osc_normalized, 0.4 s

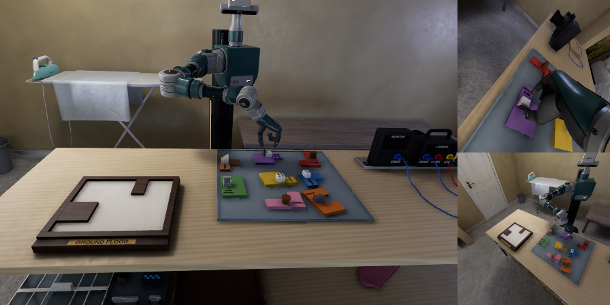R 562 -90 69, 0 0 -100, 37 93 0, 22, tips 15 21 124, 16 71 125, 6 43 73, -10 40 66, -21 39 59. Base. Camera 1378 -687 531, -79 40 -45, 43 90 4

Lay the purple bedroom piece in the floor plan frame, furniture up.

[-0.002, 0.001, -0.031, 0.000, 0.000, 0.000, 0.47, 0.000, 0.000, 0.000, -0.006, 0.002, -0.002, 0.000, 0.000, 0.000, 0.000, 0.000, 0.000, 0.000, 0.000, 0.000, 0.000, 0.000, 0.000]
